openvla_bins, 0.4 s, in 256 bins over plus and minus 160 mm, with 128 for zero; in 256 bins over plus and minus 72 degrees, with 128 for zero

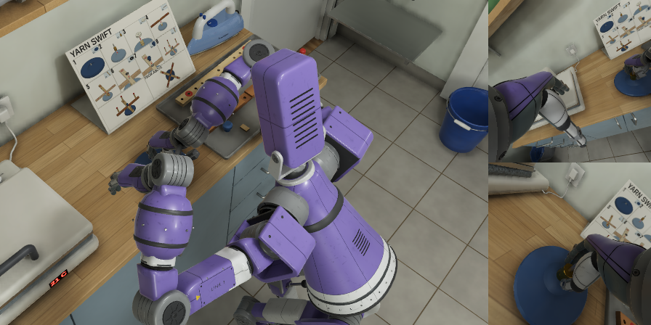R -252 -6 1736, -8 60 80, -85 -46 26, 34, tips 15 22 124, 24 71 125, 7 71 125, -10 40 66. L -244 77 1335, -8 60 80, 86 44 -25, 96, tips 15 12 123, 21 -106 124, 4 -106 125, -13 -107 122. Base. Camera 1465, 8 -60 -80

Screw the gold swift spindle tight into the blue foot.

128 128 128 128 128 128 56 128 133 128 128 122 128 128 121 128 128 128 128 128 128 128 128 128 128 255 128 128 128 128 128 128 128 128 128 128 128 128 128 128 128
